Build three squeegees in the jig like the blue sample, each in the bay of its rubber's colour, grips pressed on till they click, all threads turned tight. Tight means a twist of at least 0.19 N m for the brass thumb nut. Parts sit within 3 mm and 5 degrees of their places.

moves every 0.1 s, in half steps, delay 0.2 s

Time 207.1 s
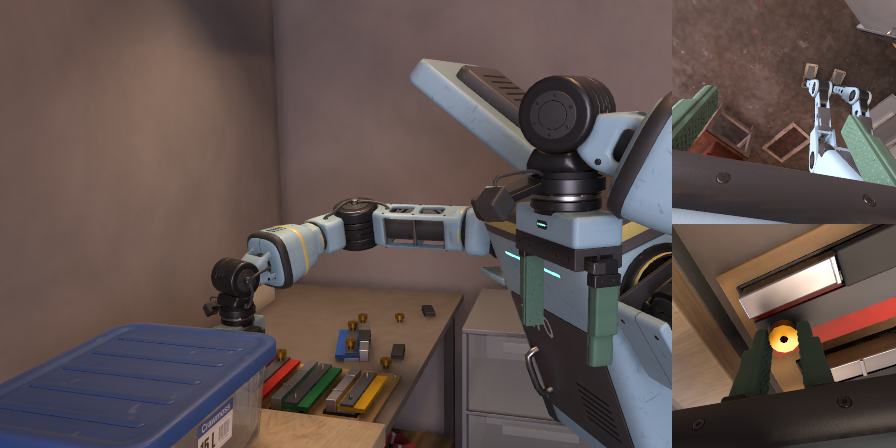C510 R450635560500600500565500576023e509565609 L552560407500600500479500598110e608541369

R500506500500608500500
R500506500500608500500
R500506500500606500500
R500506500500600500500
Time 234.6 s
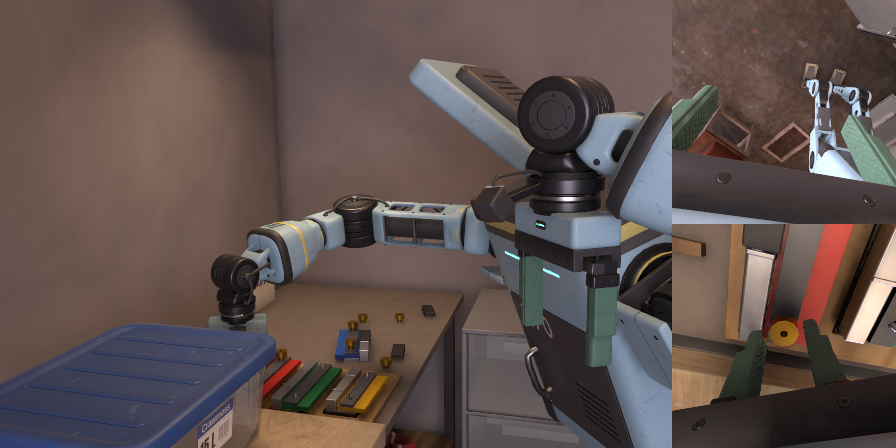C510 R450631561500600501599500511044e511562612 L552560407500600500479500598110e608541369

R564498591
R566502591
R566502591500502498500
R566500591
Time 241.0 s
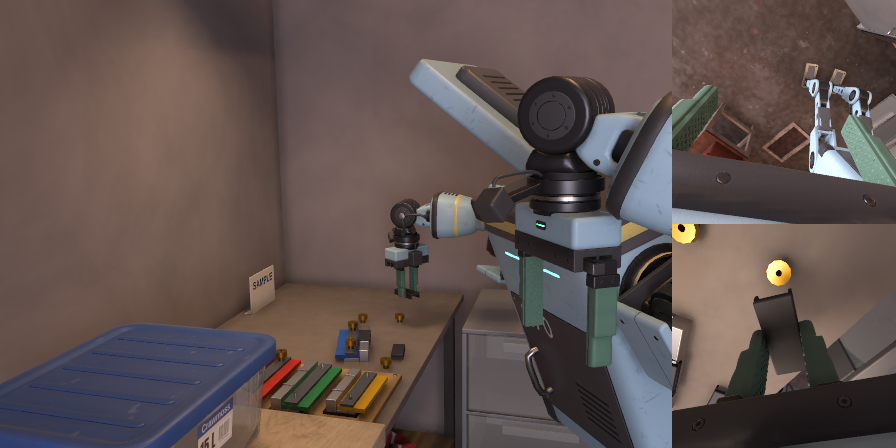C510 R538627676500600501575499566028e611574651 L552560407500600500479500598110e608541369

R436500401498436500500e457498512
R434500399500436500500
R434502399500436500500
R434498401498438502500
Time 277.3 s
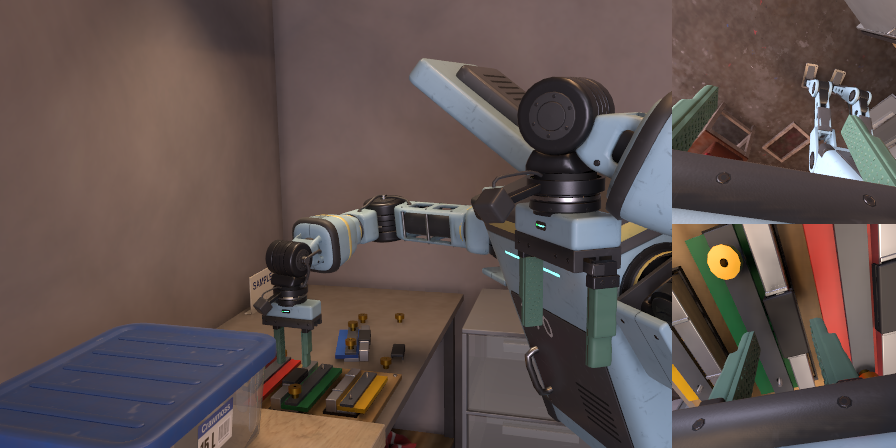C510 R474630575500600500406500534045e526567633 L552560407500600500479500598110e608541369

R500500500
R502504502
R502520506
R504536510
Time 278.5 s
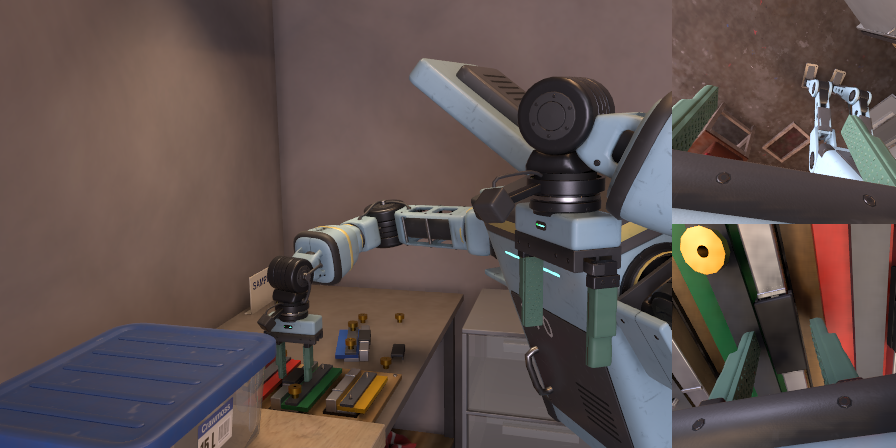C510 R475639576500600500406500533042e527570633 L552560407500600500479500598110e608541369

R500500500500500500471
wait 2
R500510500
R500518500
R500528500e498502498
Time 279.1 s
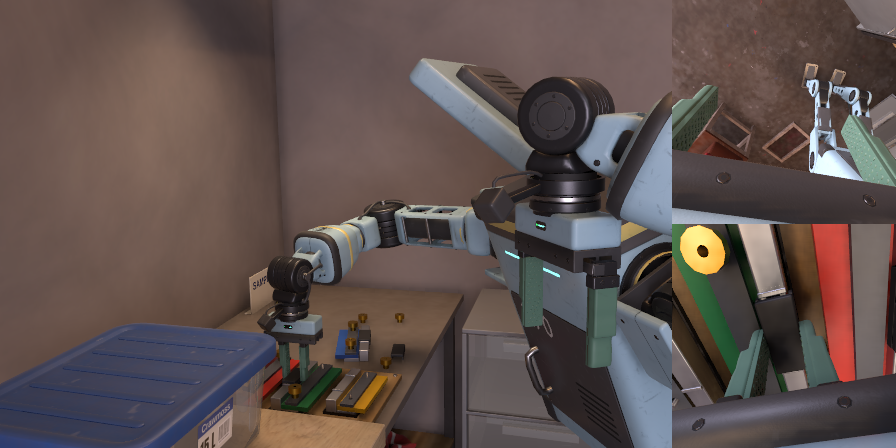C510 R475639576500600500406500533028e527570633 L552560407500600500479500598110e608541369

R500536500
R500536500
hold
hold
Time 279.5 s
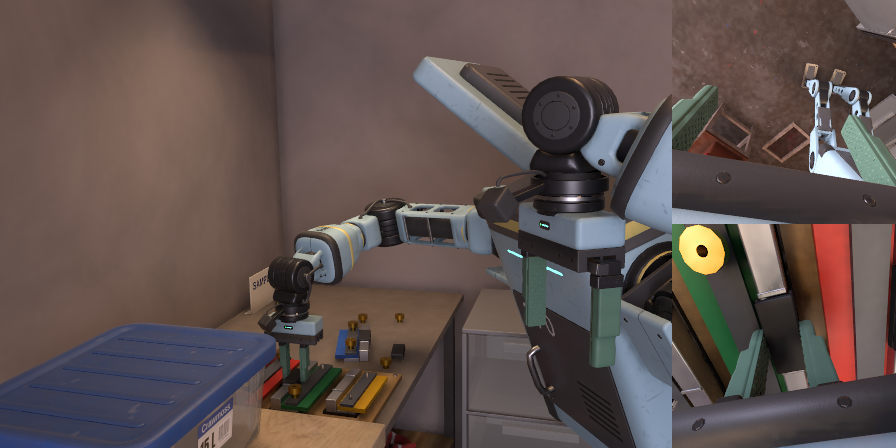C510 R475639576499600500406499533028e526569633 L553560407500600500479500598110e608541369

hold
R500528500
R500520500
R500512500
R500506498
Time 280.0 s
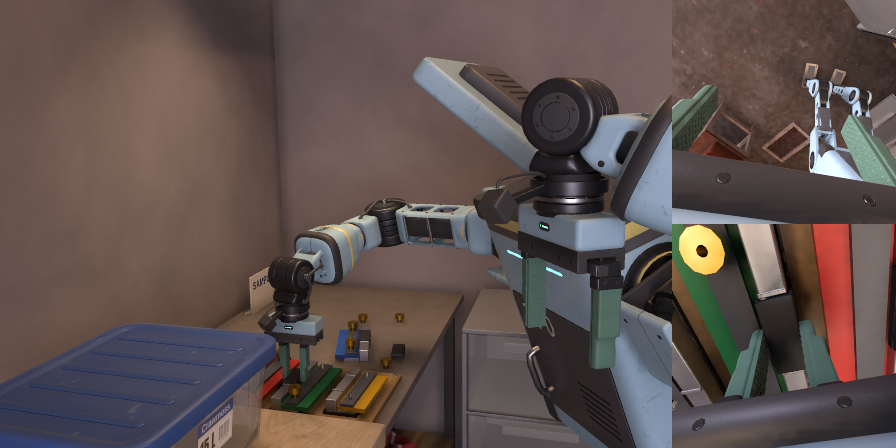C510 R475639576500600500406499533028e527570633 L552560407500600500479500598110e608541369

R500500498
R500496498
hold
hold
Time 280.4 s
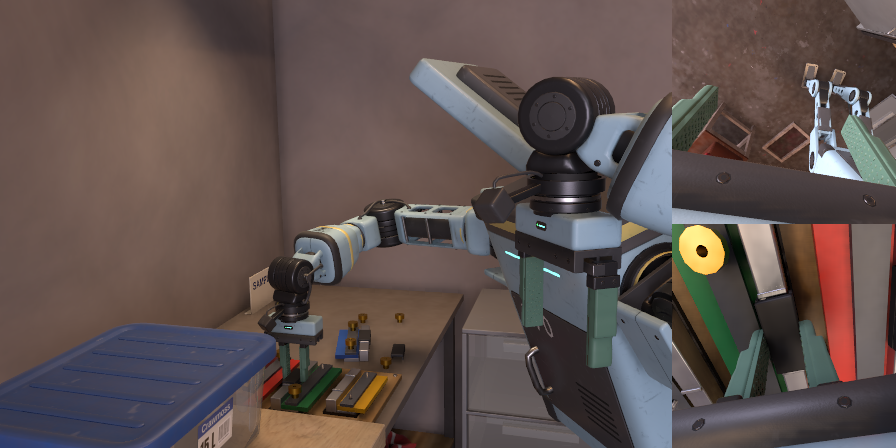C510 R475639576500600500406500533028e527570633 L552560407500600500479500598110e608541369

R500498498
R500500500500500500511
R500502500
R500502500
hold
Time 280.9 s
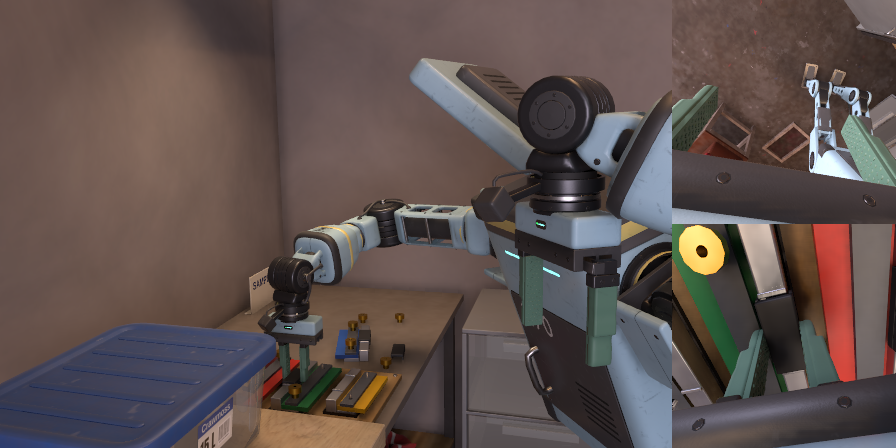C510 R475639576499600500405499533039e527569633 L552560407500600500479500598110e608541369

hold
hold
hold
R500476500
R502452506498500500505
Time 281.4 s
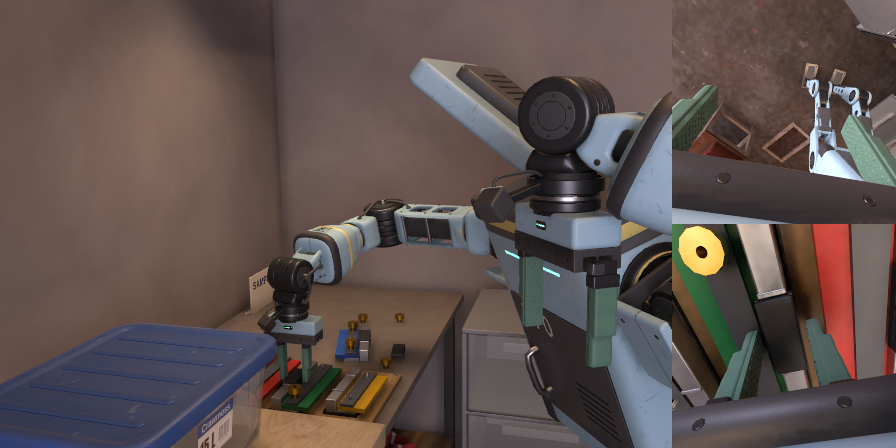C510 R475639576500600500406500533039e527570633 L552560407500600500479500598110e608541369

R512452537
R525468573
R532484597
R535496608
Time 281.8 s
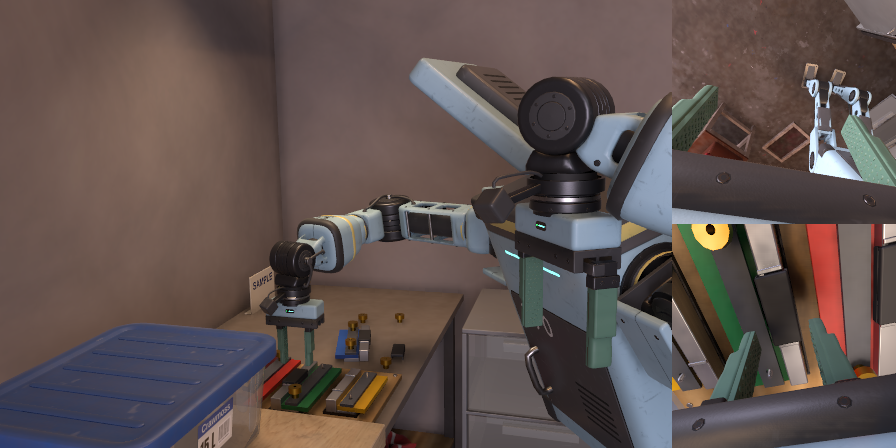C510 R477630584500600500406500533044e533567638 L552560407500600500479500598110e608541369

R535502610
R533502610
R535500610
R535500610
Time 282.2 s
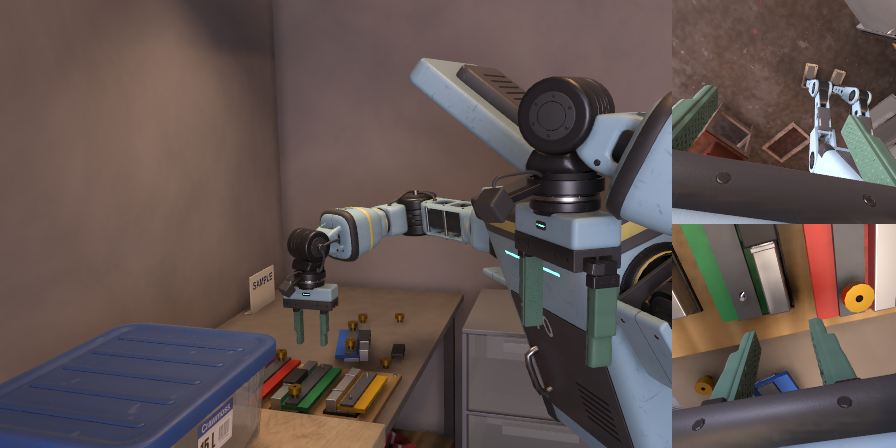C510 R484630607500600499405500533044e550567649 L552560407500600500479500598110e608541369

R535500608
R535500608
R535500610e559504515
R533500608e552508510
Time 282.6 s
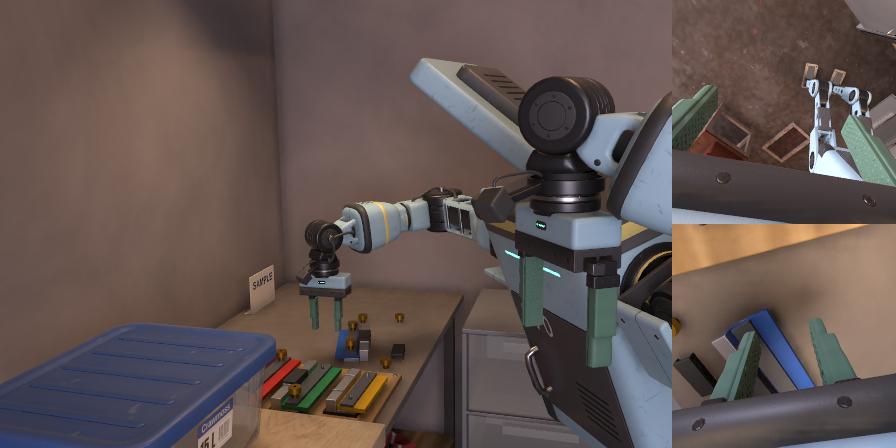C510 R492629631500600499406500533044e566566654 L552560407500600500479500598110e608541369

R533500608e546506508
R533498608502500500500e540502506
R537502610e534502503
R537502610
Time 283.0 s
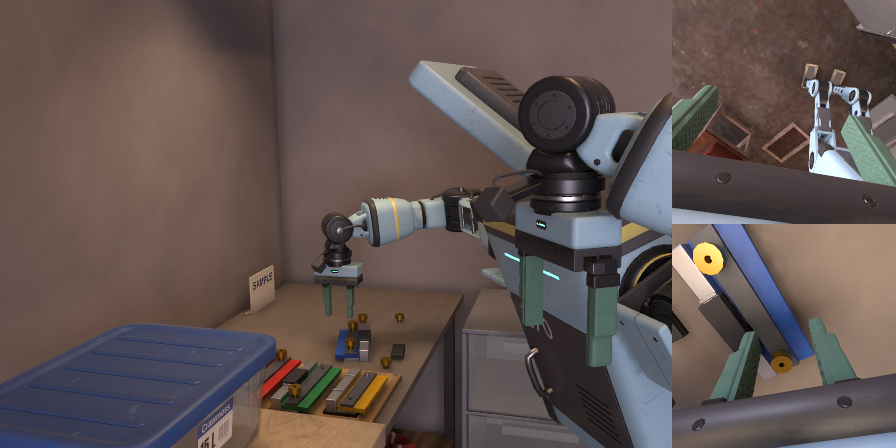C510 R498629654500600499405500533044e577567655 L552560407499600500479500598110e608541369

R535500608
R534500604
R528500587
R521500567
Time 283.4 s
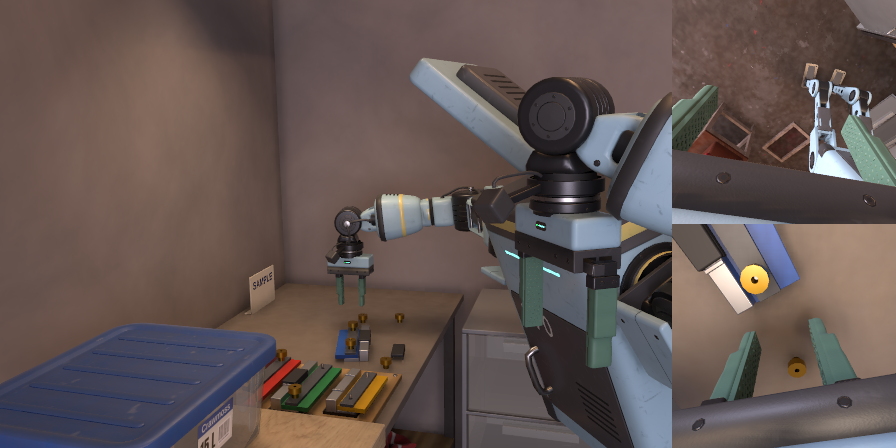C510 R506629677500600499405500533044e581567656 L552560407500600500479500598110e608541369

R510500536
R501500512
hold
hold
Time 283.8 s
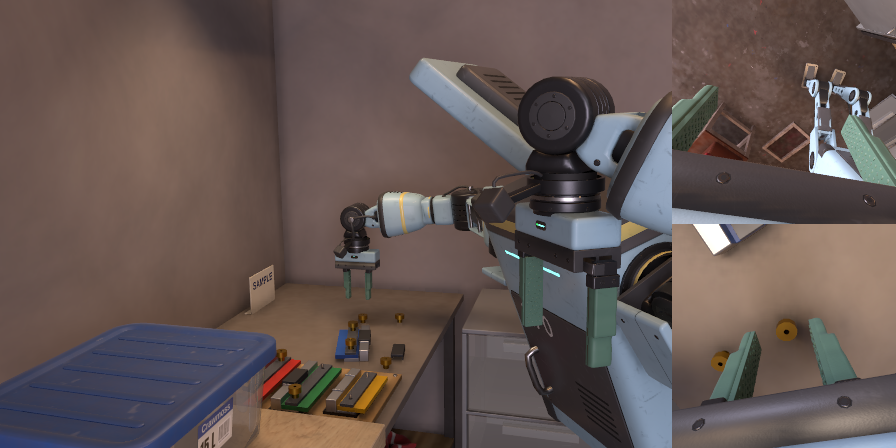C510 R509630686500600499405500533044e580567656 L552560407500600500479500598110e608541369

R507526514
R515550529e496512500
R517556531e494508498
R511550520e492506500
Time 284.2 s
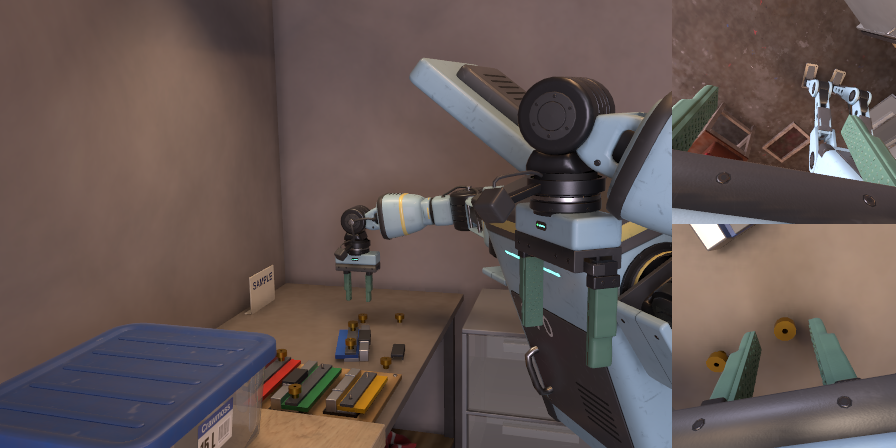C510 R510635689500600500405500533044e579568656 L552560407500600500479500598110e608541369

R508544510
R502536504
R500520502502500500500
R500508500
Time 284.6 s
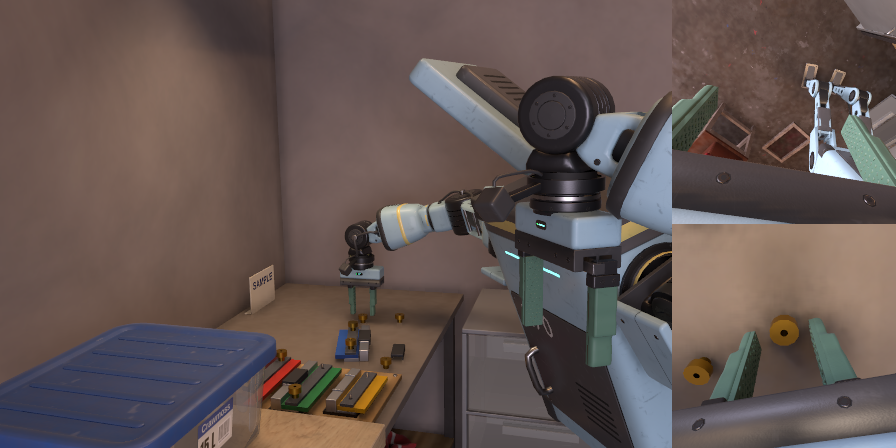C510 R512644692500600499405500533044e577569655 L552560407500600500479500598110e608541369

hold
hold
R500498500500500500460
R500498500500500500460
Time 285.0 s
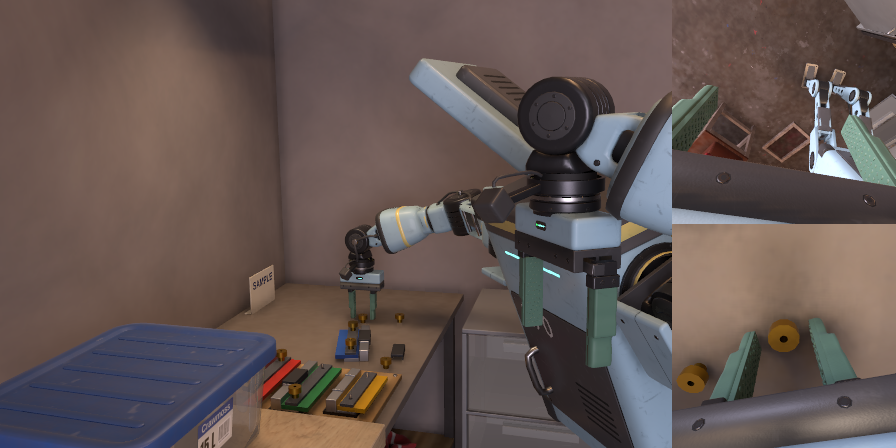C510 R512646692500600500405500533044e577569655 L552560407500600500479500598110e608541369

R500500500500500500464
hold
hold
hold
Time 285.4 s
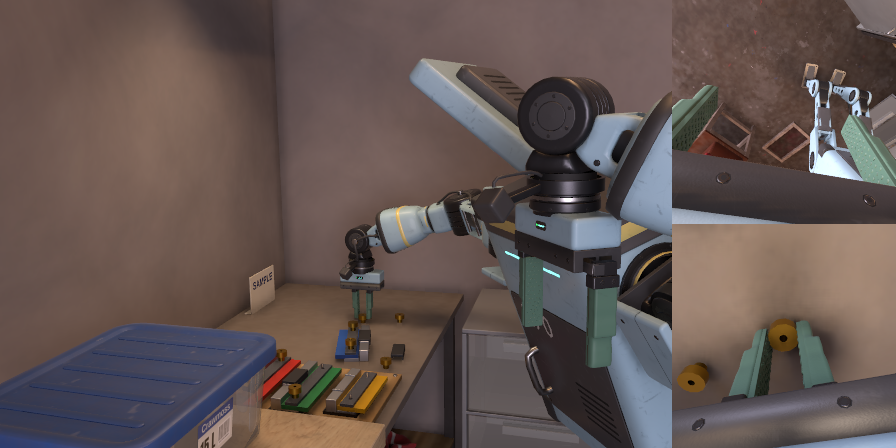C510 R512645692500600500405500533023e577569655 L552560407500600500479500598110e608541369

R500476500
R500448498500498500500
R498424490498494500500
R493418474498484500500
R484442441500464500500e522502501
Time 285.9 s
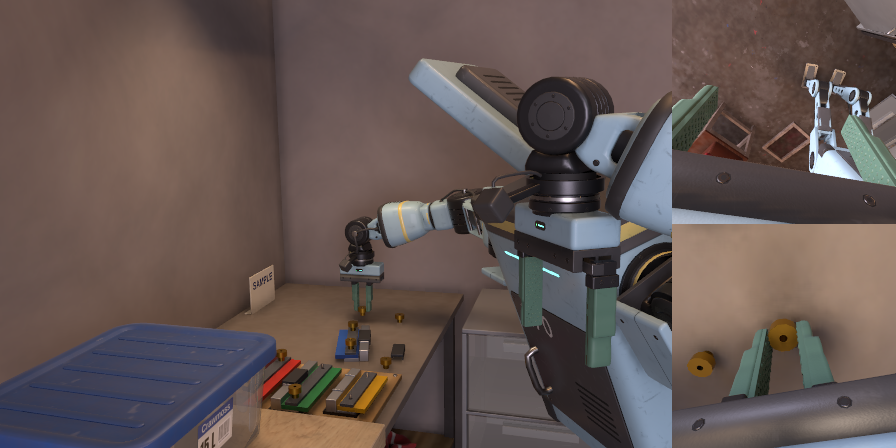C510 R511636692500600500405500531023e580568656 L552560407500600500479500598110e608541369

R478474411500446498500
R474494395500436498500
R473500391498432500500
R473502393498432500500
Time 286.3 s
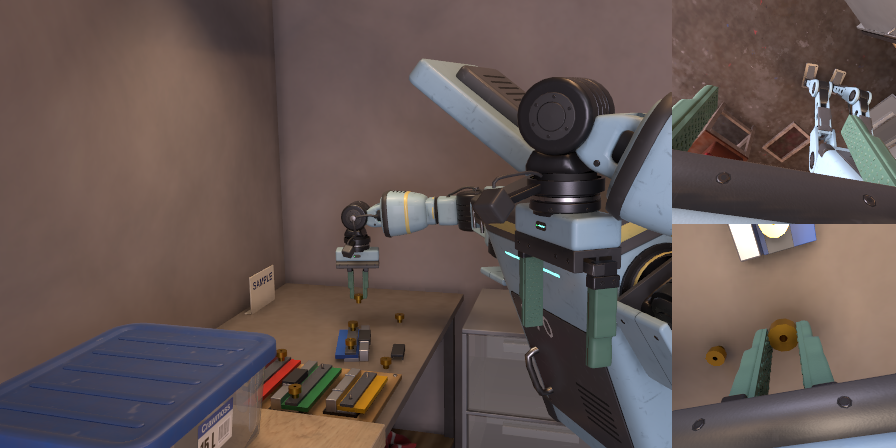C510 R508627675500600501400500496023e583567656 L552560407500600500479500598110e608541369

R473502393498434500500e486502499
R473504393498434500500e474504499
R473504393498434500500e468504499
R473502393500434500500
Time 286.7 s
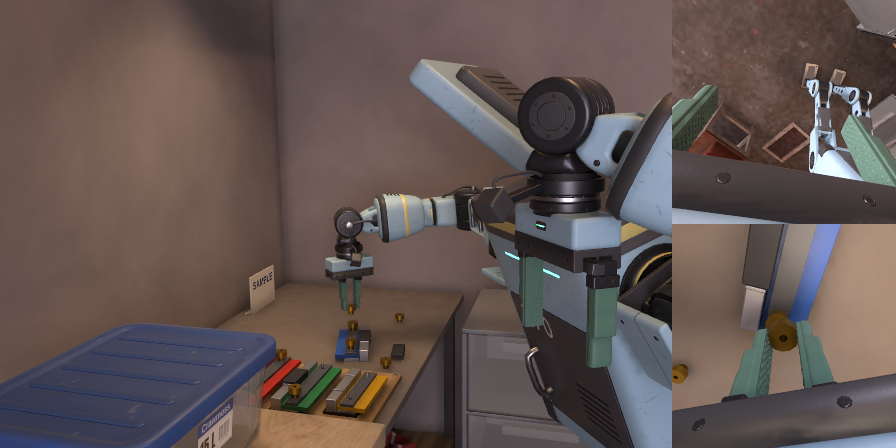C510 R502628652500600500415500448023e580567656 L552560407500600500479500598110e608542369

R473502393500432500500
R475502393498432500500
R475502393498434500500
R475502391500434500500
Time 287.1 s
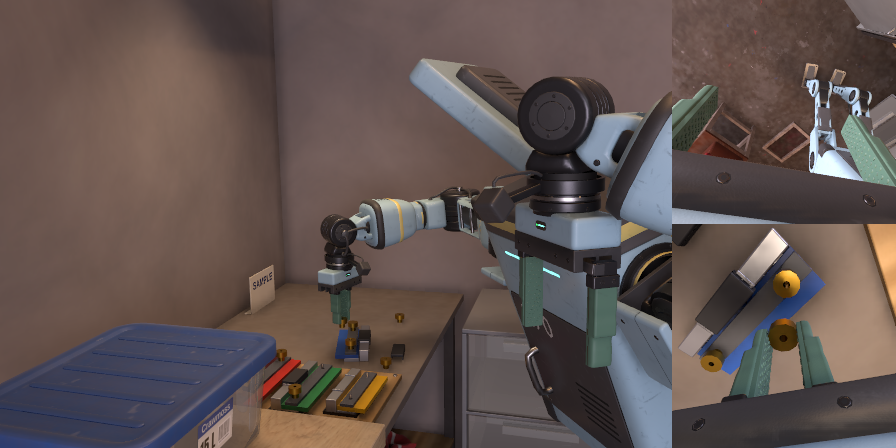C510 R497628629500600500451500413023e571567655 L552560407500600500479500598110e608541369

R473502393500434500500
R473502393500434500500
R474502397500438500500
R480500415498446500500
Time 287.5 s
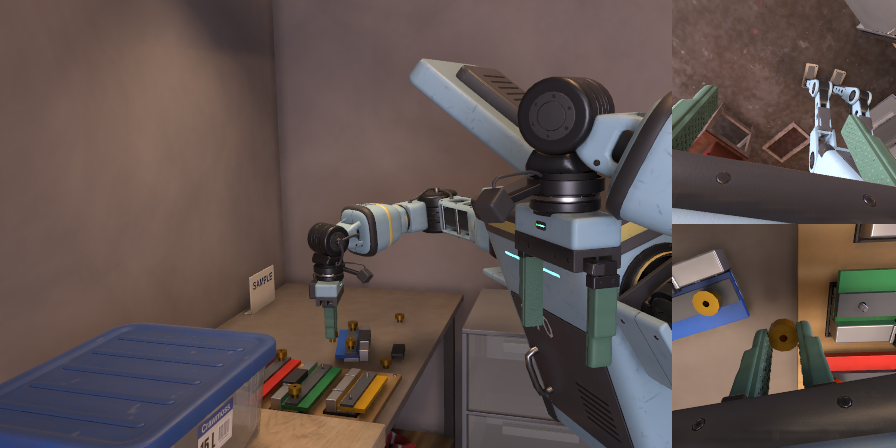C510 R491629605500600500498500400023e555567650 L552560407500600500479500598110e608541369

R485500435498460500500e451494476
R491500466500478500500
R497500488
hold
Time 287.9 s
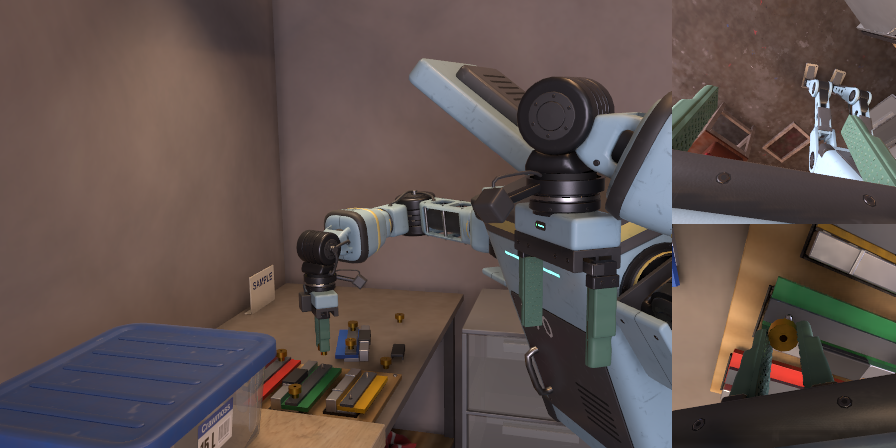C510 R488629592500600500528500404023e545567646 L552560407500600500479500598110e608541369

hold
hold
hold
R498510502
R496522504
